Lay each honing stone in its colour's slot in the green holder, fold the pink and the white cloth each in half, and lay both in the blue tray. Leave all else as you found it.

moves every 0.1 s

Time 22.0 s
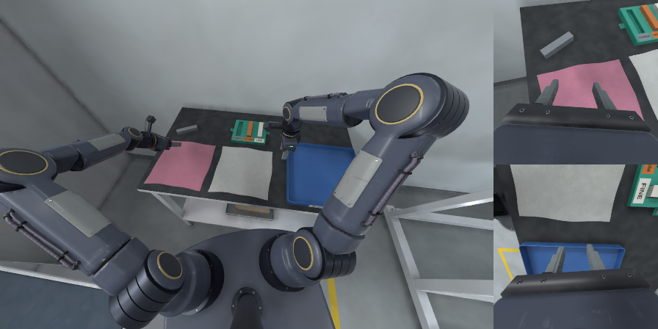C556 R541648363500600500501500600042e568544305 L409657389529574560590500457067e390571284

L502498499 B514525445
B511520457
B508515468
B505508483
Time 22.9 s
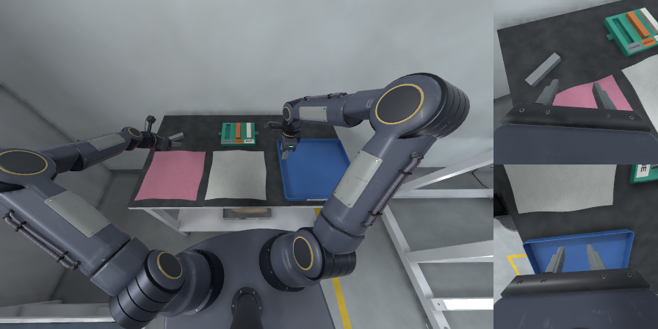C556 R541648363500600500501500600042e568544304 L409657389529574560590500457067e390571287

L494501509
L486503520
L479505531
L474506537500501500500
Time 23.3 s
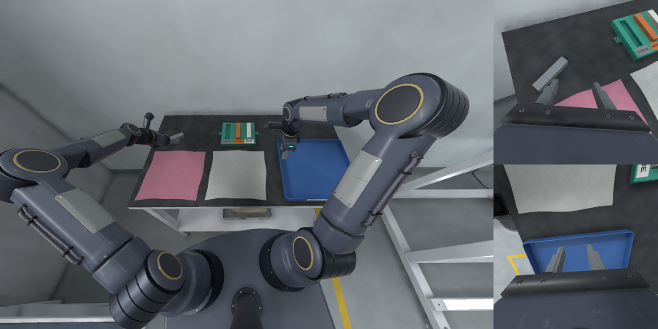C556 R541648363500600500501500600042e568544304 L404659397529574560590500457067e389577293

L474508537
L477510533
L485513522
L492515510
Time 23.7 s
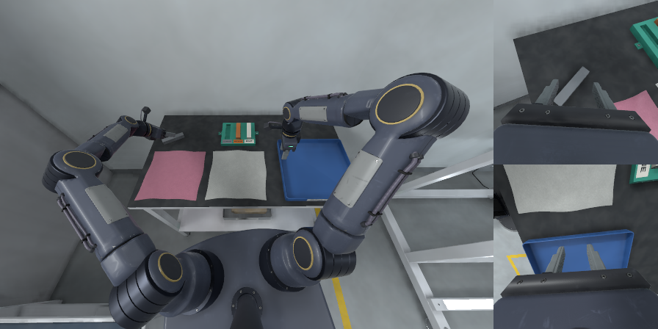C556 R541648363500600500501500600042e568544304 L395663410530575560590500456067e392592303

L497509503
hold
L501499499
hold
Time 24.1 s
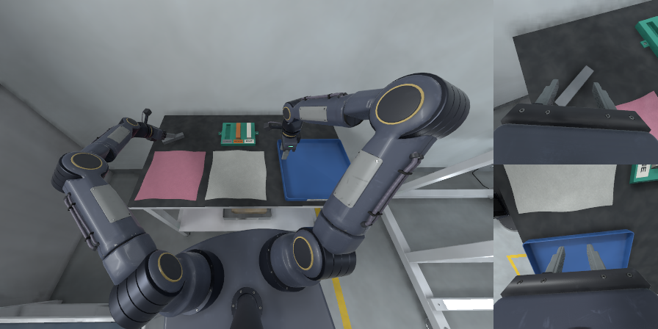C556 R541648363500600500501500600042e568544304 L393666411529574560590500456067e392595304

L501501499
L501508500
L502516501
L502518502
